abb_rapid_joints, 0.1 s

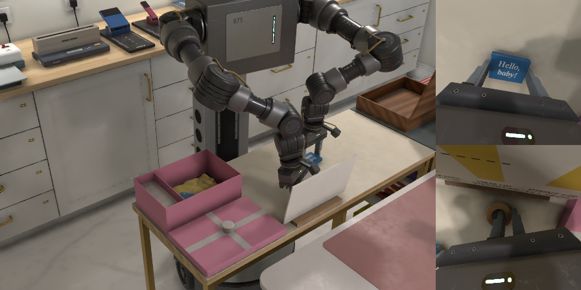R joints 87 10 -118 87 -53 -11 135, 554 -74 24, 18 11 -98, 52 -85 0, 15. L joints 85 10 -120 117 -64 -18 29, 371 101 19, 0 -1 -100, 26 -96 1, 74. Torso joints 769. Base. Camera 1608 -872 1053, -76 38 -54, 45 89 -1
T_ROB_R: MoveAbsJ [86.8,10.2,-118.3,87.5,-52.6,-10.7,135.1], vmax, fine, tool0;
T_ROB_R: g_MoveTo 15.0;
T_ROB_L: MoveAbsJ [85.2,10.1,-119.7,117.0,-63.9,-17.9,29.2], vmax, fine, tool0;
T_ROB_L: g_MoveTo 74.3;
Set_torso [768.5];
Set_base [0.0,0.0,0.0];

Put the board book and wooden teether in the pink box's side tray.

T_ROB_R: MoveAbsJ [89.3,11.6,-117.7,91.2,-53.6,-9.9,136.6], vmax, fine, tool0;
T_ROB_R: g_MoveTo 11.3;
T_ROB_L: MoveAbsJ [86.3,9.9,-119.1,117.6,-64.8,-16.5,29.7], vmax, fine, tool0;
T_ROB_L: g_MoveTo 70.6;
